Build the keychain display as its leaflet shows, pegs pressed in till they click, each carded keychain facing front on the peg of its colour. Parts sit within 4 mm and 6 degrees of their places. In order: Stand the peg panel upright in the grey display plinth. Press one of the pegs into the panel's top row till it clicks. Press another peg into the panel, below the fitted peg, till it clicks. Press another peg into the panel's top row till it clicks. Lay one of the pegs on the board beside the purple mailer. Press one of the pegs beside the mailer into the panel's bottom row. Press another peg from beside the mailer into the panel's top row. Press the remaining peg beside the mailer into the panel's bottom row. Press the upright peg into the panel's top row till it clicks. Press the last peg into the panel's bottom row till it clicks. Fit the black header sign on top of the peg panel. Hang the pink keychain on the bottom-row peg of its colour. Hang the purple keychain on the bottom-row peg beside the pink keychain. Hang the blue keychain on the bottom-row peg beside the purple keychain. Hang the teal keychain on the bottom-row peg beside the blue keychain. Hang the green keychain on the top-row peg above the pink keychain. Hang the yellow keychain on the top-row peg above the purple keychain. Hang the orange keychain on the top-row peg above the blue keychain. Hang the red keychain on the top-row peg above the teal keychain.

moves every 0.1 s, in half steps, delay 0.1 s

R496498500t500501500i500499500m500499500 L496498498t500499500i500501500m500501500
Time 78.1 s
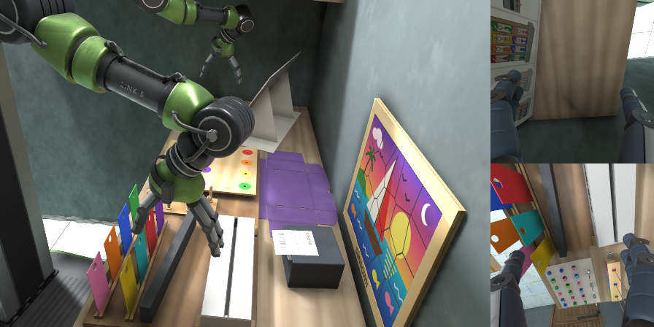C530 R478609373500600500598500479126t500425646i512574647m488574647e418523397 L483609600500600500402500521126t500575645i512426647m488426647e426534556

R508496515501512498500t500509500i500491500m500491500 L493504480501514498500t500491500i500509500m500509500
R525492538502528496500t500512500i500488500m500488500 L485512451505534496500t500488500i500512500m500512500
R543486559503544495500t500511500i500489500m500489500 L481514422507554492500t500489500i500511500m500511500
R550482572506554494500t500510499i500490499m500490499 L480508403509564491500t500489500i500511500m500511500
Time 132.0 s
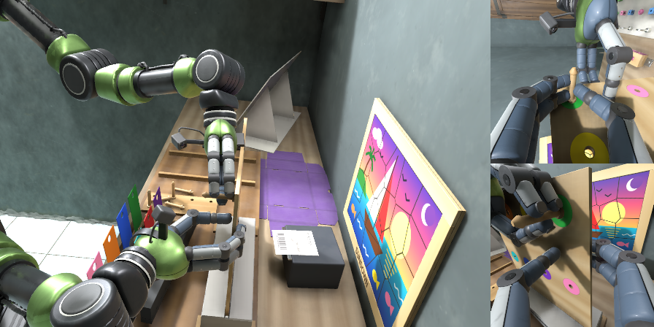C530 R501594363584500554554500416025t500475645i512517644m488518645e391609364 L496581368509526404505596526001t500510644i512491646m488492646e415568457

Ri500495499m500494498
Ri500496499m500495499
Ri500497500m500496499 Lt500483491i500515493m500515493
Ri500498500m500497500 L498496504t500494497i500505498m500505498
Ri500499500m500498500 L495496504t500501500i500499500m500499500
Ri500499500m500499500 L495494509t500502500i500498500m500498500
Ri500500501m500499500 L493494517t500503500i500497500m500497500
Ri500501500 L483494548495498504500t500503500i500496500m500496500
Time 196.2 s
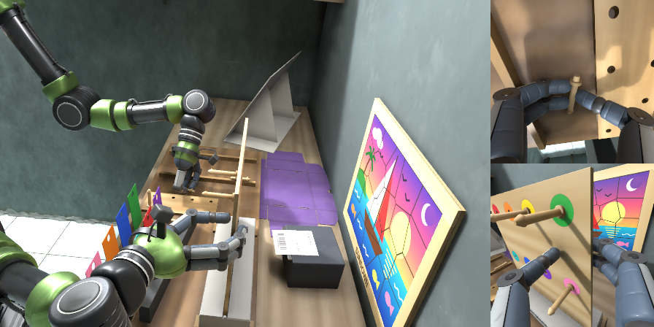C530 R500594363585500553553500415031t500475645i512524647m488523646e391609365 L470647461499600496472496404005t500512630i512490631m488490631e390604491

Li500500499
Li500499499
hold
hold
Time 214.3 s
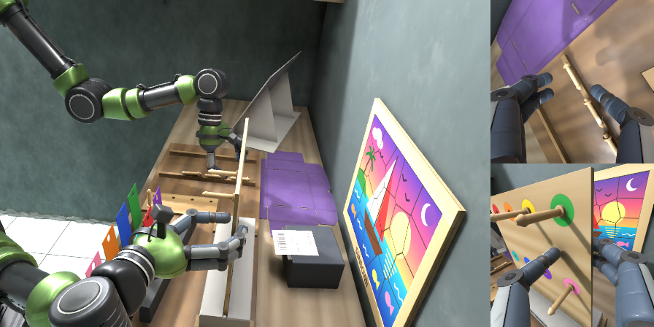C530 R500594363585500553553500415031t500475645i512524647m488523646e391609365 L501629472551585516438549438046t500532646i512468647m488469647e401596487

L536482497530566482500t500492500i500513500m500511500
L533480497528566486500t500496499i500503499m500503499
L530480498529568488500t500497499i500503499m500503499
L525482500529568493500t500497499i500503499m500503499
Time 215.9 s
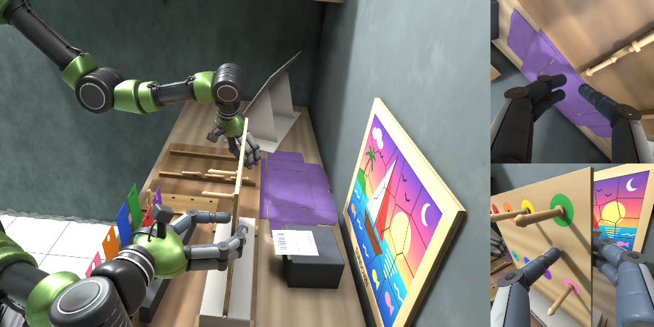C530 R500594363585500553553500415031t500475645i512524647m488523646e391609365 L510626473545588484450539577016t500517645i512484646m488484646e410587484

L480506507534560525500
L480506507534560525500
L479508505534560525500
L481514506532558524500
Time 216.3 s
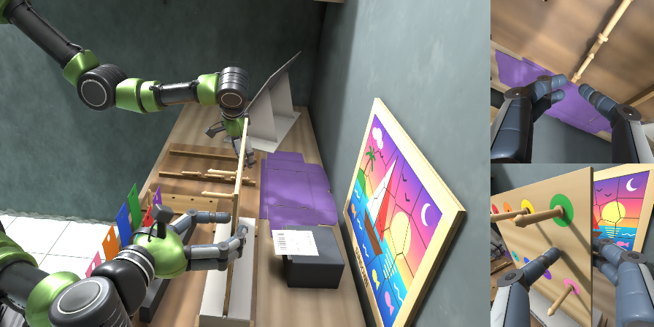C530 R500594363585500553553500415031t500475645i512524647m488523646e391609365 L507628474527596489475518595016t500517645i512484646m488484646e413584481

L486526504526544519500
L494538503517528511500
L499534502
hold
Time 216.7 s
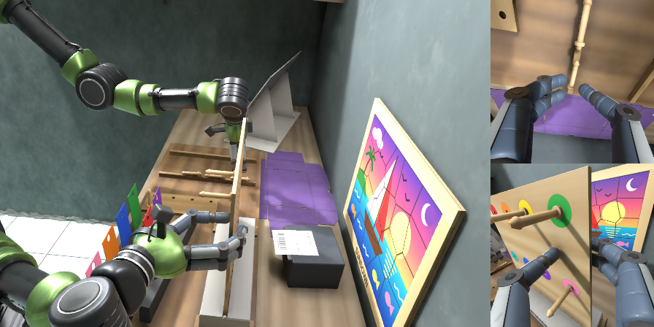C530 R500594363585500553553500415031t500475645i512524647m488523646e391609365 L505631475514599499500501600016t500517645i512484646m488484646e413582479

hold
L497500501
hold
hold
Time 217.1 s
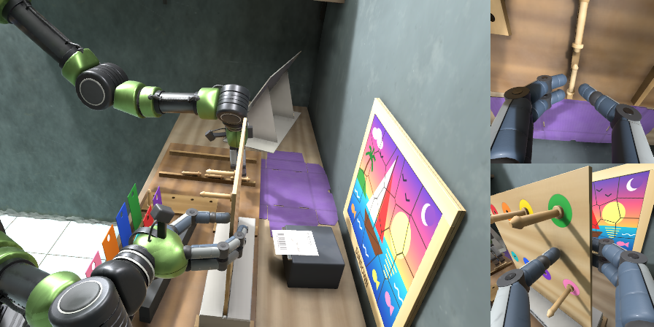C530 R500594363585500553553500415031t500475645i512524647m488523646e391609365 L505634475514599500502500600016t500517645i512484646m488484646e413582478

hold
hold
hold
hold
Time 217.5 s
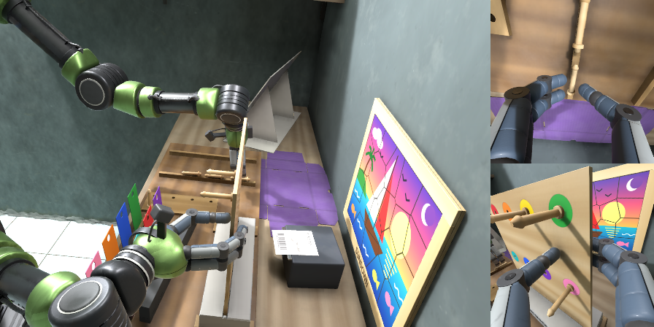C530 R500594363585500553553500415031t500475645i512524647m488523646e391609365 L505634475514599500502500600016t500517645i512484646m488484646e413582478

L501514503500506500500t500499500i500501500m500501500
L504526502500512500500
L505534503
L504528502i500501500m500501500
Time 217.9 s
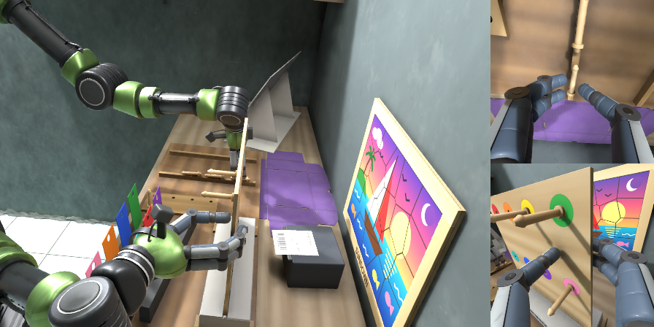C530 R500594363585500553553500415031t500475645i512524647m488523646e391609365 L506636475514599500504500600015t500516645i512485646m488484646e413582478

L501518503i500499500
hold
hold
hold
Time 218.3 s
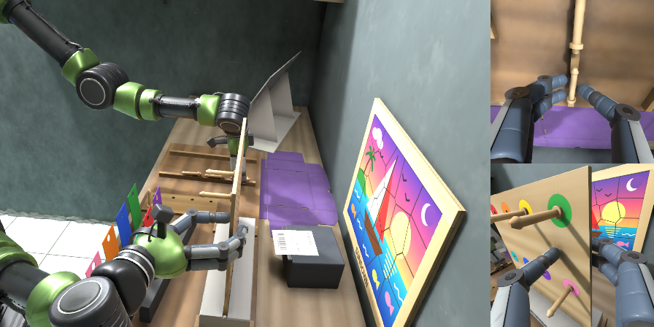C530 R500594363585500553553500415031t500475645i512524647m488523646e391609365 L507640475514599499507500600014t500516645i512485646m488485646e413582479

L497498501
hold
Lt500498500i500502500m500502500
Lt500497500i500504500m500504500
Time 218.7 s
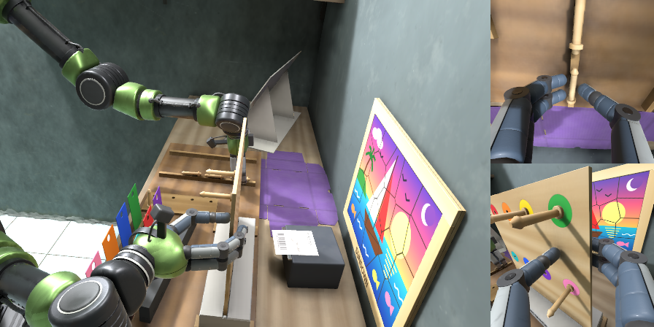C530 R500594363585500553553500415031t500475645i512524647m488523646e391609365 L506640475514599499507500600014t500516645i512484646m488485646e413582479

Lt500496500
L497496501499502502500i500504500m500504500
Lt500497500i500504500m500504500
Lt500496500i500504500m500504500
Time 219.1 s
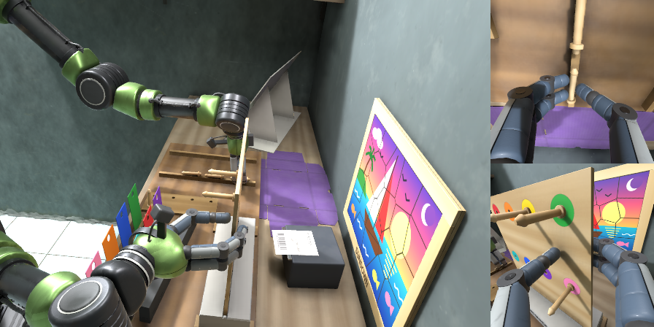C530 R500594363585500553553500415031t500475645i512524647m488523646e391609365 L506640475514599499507500600007t500513645i512488646m488489646e413582479

Lt500501500i500502500m500502500
Lt500498499i500502499m500502499
Lt500495497i500504498m500504498
L496494503t500494497
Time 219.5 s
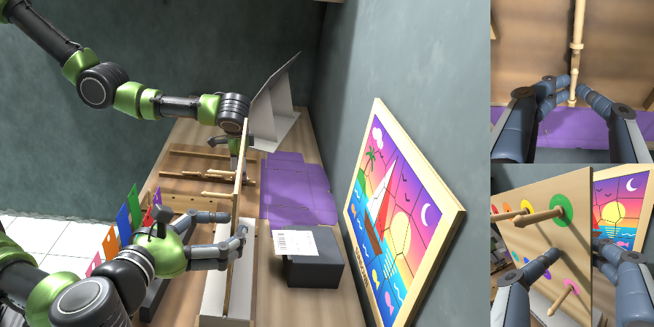C530 R500594363585500553553500415031t500475645i512524647m488523646e391609365 L507640475513599499508500600006t500513645i512490647m488490647e414582479

L496486500t500494498
L491468486494500499500
L486454463484500500500i500504498m500504498
L474448427467500503500
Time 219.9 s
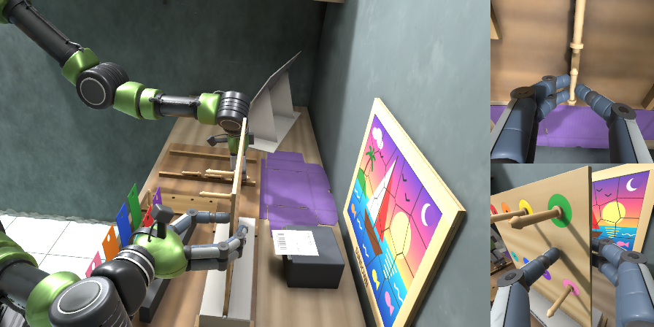C530 R500594363585500553553500415031t500475645i512524647m488523646e391609365 L506638474513599498508501600004t500511645i512490646m488490646e413582479

L463452391452500504500
L454456366443500505500
L449460354437500507500
L448458352435500506500
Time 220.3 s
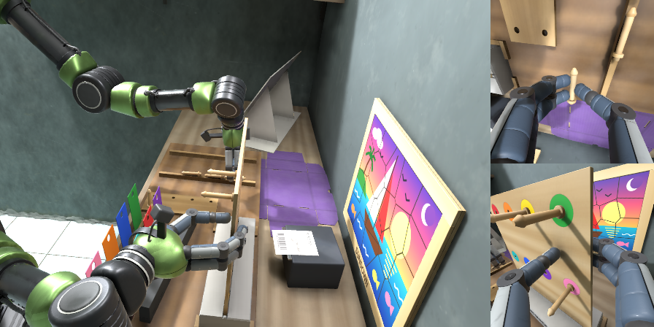C530 R500594363585500553553500415031t500475645i512524647m488523646e391609365 L502631459512597478507522597004t500511645i512490646m488490646e411585477

L451458351433500507500
L458458350432500504500
L464456347431500506500
L474456345431500506500
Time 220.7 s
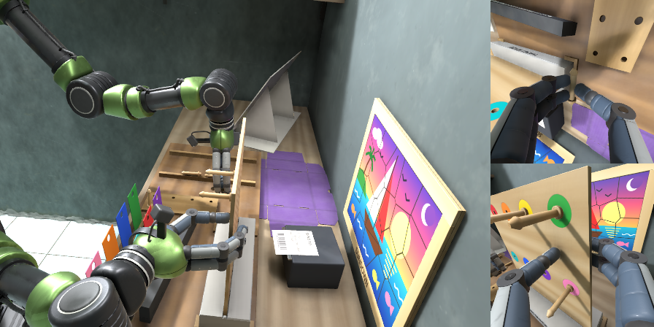C530 R500594363585500553553500415031t500475645i512524647m488523646e391609365 L494624435509584446506554584004t500511645i512490646m488490646e408588476

L482456345431500506500
L484456344429498505500
L483456346432498504500
L486456354435498503500
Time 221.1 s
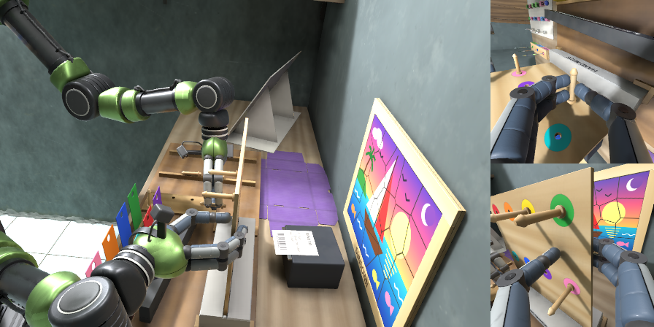C530 R500594363585500553553500415031t500475645i512524647m488523646e391609365 L491617410506559419504581559004t500511645i512490646m488490646e406588473

L494460367441498504500
L513470405455498503500
L527482446
L529492479
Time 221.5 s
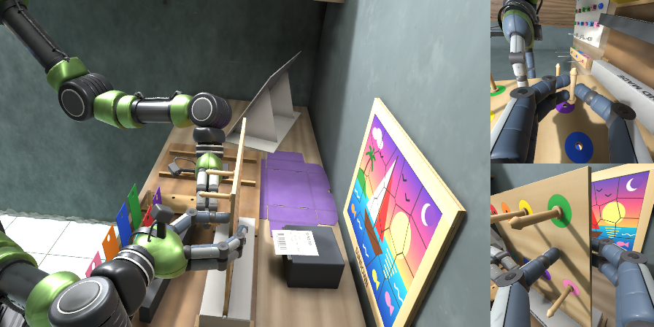C530 R500594363585500553553500415031t500475645i512524647m488523646e391609365 L490610387506530405502595530004t500511645i512490646m488490646e406586469

hold
hold
hold
hold
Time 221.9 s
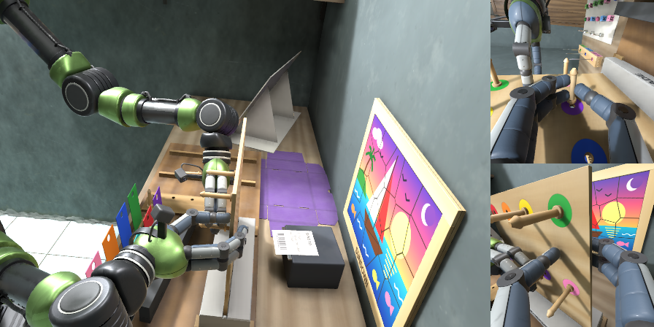C530 R500594363585500553553500415031t500475645i512524647m488523646e391609365 L494610385506525403501597526004t500511645i512490646m488490646e410582468

hold
hold
hold
hold
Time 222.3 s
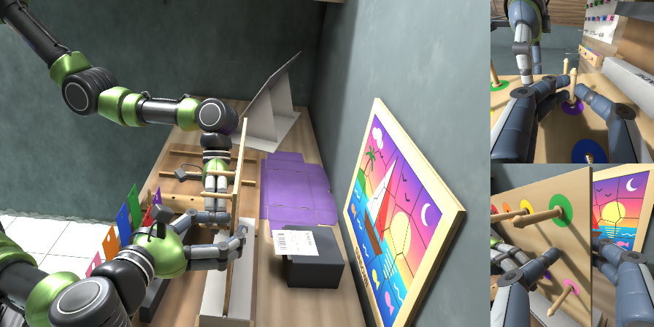C530 R500594363585500553553500415031t500475645i512524647m488523646e391609365 L493610385506525404501597526004t500511645i512490646m488490646e410582468

hold
hold
hold
hold
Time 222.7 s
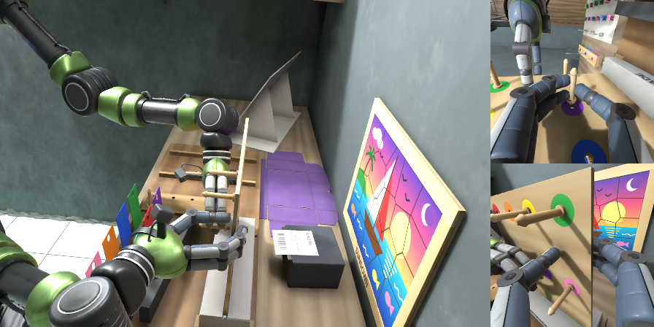C530 R500594363585500553553500415031t500475645i512524647m488523646e391609365 L494610385506525404501597526004t500511645i512490646m488490646e410582468

hold
hold
hold
hold
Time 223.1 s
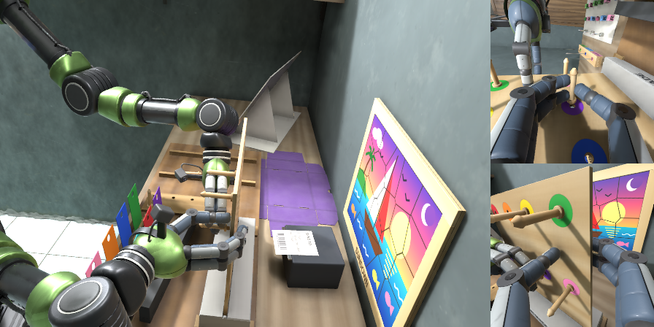C530 R500594363585500553553500415031t500475645i512524647m488523646e391609365 L494610385506526404501597526004t500511645i512490646m488490646e410582468

L498500504500498496500
L498502504499498493500
L501502503
L504500502500498496500
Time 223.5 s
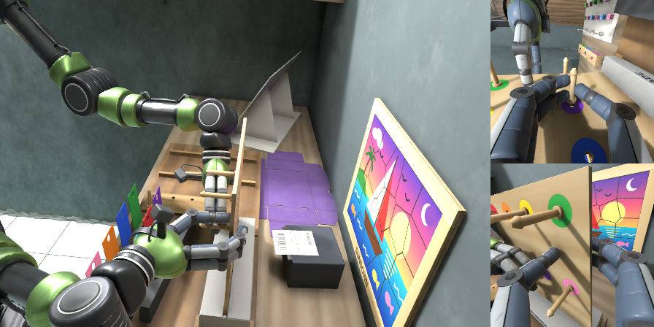C530 R500594363585500553553500415031t500475645i512524647m488523646e391609365 L494610385507525404502597526004t500511645i512490646m488490646e409583468

L506500501
L505500503
L504498502
L504498502
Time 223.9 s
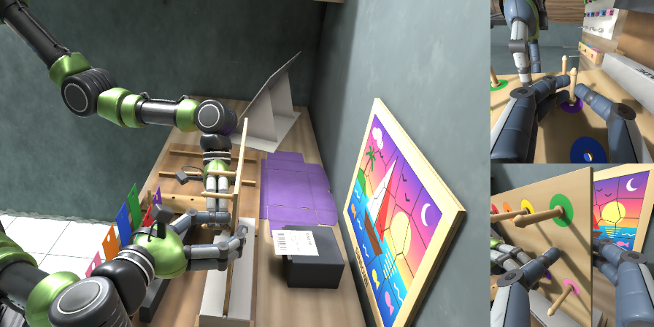C530 R500594363585500553553500415031t500475645i512524647m488523646e391609365 L495610385508525404504597526004t500511645i512490646m488490646e409583468

hold
Rm500500501
hold
hold
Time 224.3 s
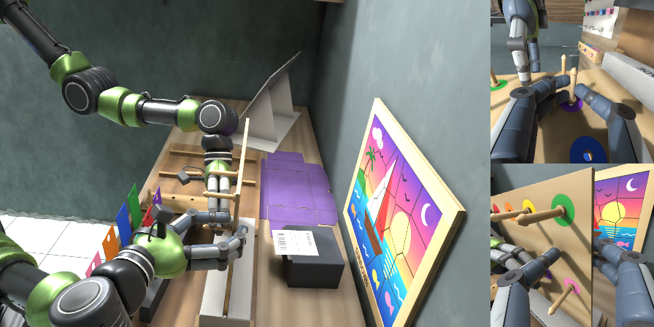C530 R500594363585500553553500415031t500475645i512524647m488524647e391609365 L495610385508525404504597526004t500511645i512490646m488490646e410582468

Ri500499499m500499500 Lt500489495i500508497m500509496
R495498502 Lt500481490i500515494m500515493
L501498503t500478488i500518492m500518492
R492498502m500498499 L505498503m500518491
R490498501 L508498502
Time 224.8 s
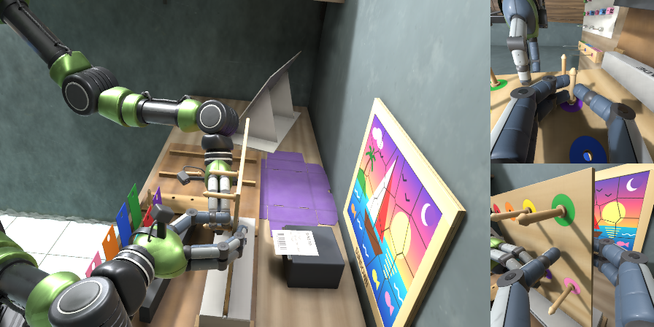C530 R500594363585500553553500415031t500475645i512524647m488524647e390609365 L495610385509525404504597526002t500510644i512490646m488491646e410582468

R490498501i500498500 L512498502i500518491
R490498501 L513496500
R490498501m500497499 L515496501
hold
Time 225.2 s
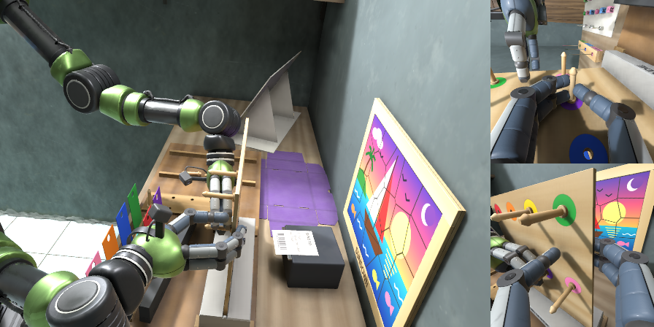C530 R499594363584500554554500416032t500475645i512525647m488525647e390609365 L497611385508525404504597526002t500509644i512490646m488491646e411580467

Ri500495499m500495499 L511496501
Ri500494498
Ri500493498m500493498
R495498502i500492498m500492498 L505496503
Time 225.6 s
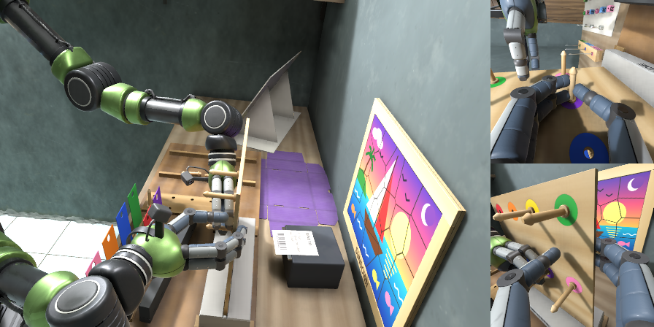C530 R499594363584500554554500416034t500475645i512527648m488527648e390609365 L497611384508526404504596526002t500509644i512490646m488491646e412579467

R497498501i500492497 L503496504
R500498500i500491497m500491497 L498496504
R502498501i500491497m500491497 L495496502
L495496502
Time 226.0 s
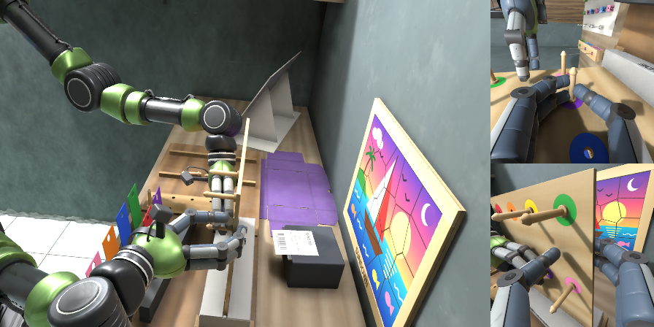C530 R500594363584500554554500416032t500475645i512524647m488524647e391609365 L497611385508526404504596526002t500509644i512490646m488491646e412579467

hold
Rm500496499
Ri500497500m500497500
Ri500498500m500498500
